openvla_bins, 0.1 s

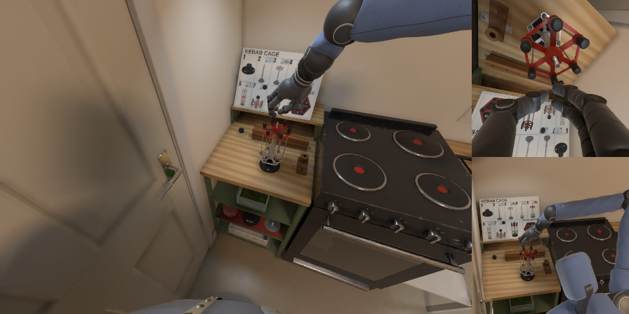R 169 -187 725, -20 29 94, -98 -5 -19, 5, tips 0 -15 176, 15 13 178, -15 13 178. Base. Camera 654, 0 -70 -71

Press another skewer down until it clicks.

128 132 132 128 128 128 8 128 128 128 128 128 128 128 128 128 128 128 128
